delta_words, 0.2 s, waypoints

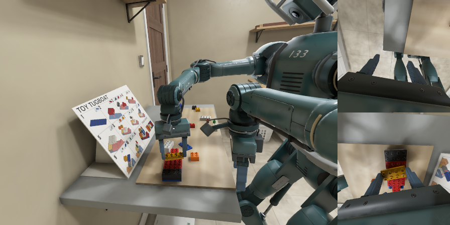R -6 323 503, 0 100 0, -100 0 -9, 63. L 163 309 367, 0 100 -1, 28 1 96, 76. Base. Camera 401, -2 32 95, 100 7 0

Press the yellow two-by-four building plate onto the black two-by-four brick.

R left 9 down 15 near 32 cw 9 tipleft 1 close 11 L right 0
